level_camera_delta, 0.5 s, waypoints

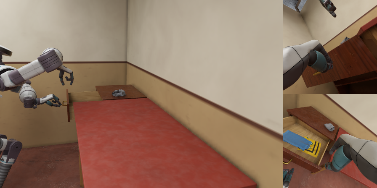R -617 427 1852, 0 100 1, 94 0 33, 24, tips 21 27 153, 22 88 155, 9 54 92. L -732 651 1942, 64 63 43, -51 77 -37, 0, tips 21 -49 153, 25 -65 155, 8 -54 86. Base. Camera 1379, 1 26 97, 100 -4 0

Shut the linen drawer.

R500500500500500500499t500500500i500500500m500500500 L515500505500500500501t500497499i500502500m500500500 B500500500
